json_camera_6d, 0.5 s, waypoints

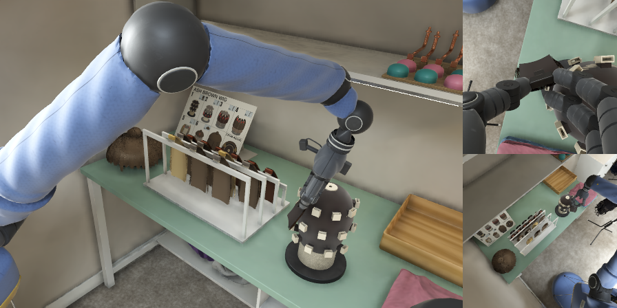R 202 118 960, -28 76 58, 46 -42 78, 20, tips 0 -22 176, 15 24 179, -15 17 176. Base. Camera 850, 5 -88 -47
{"arm": {"position": [0.202, 0.118, 0.960], "rotation": [-0.839, -0.490, 0.236, 0.464, -0.418, 0.781], "gripper": 0.020, "thumb": [0.000, -0.022, 0.176], "index": [0.015, 0.024, 0.179], "middle": [-0.015, 0.017, 0.176]}, "base": [0.000, 0.000, 0.000]}

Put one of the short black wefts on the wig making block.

{"arm": {"position": [0.302, 0.214, 0.912], "rotation": [-0.601, -0.651, 0.464, 0.733, -0.219, 0.643], "gripper": 0.005, "thumb": [0.000, -0.018, 0.175], "index": [0.015, 0.017, 0.177], "middle": [-0.015, 0.018, 0.177]}, "base": [0.000, 0.000, 0.000]}
